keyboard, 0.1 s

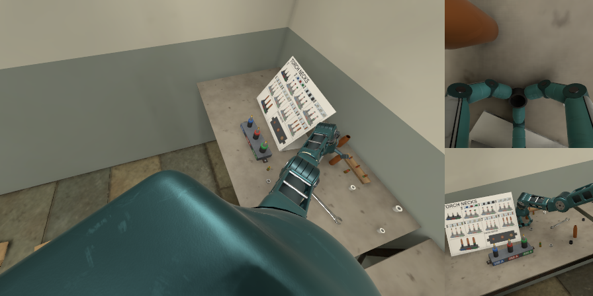R 469 709 390, 0 100 1, -98 0 -22, 22, tips 0 -20 137, 16 9 138, -17 10 137. Base. Camera 709, 0 85 53, 100 0 0

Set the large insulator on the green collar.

> a3 r9 s1 x15 thumb 0 1 0
